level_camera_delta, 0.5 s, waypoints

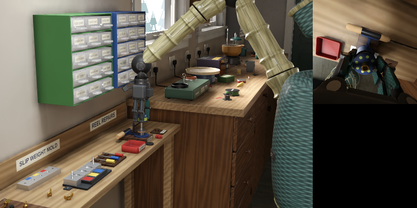R -63 499 1847, 0 100 0, 35 0 94, 53. Camera 606, 0 23 97, 100 -1 0

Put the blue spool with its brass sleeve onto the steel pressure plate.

R500531500500501500490
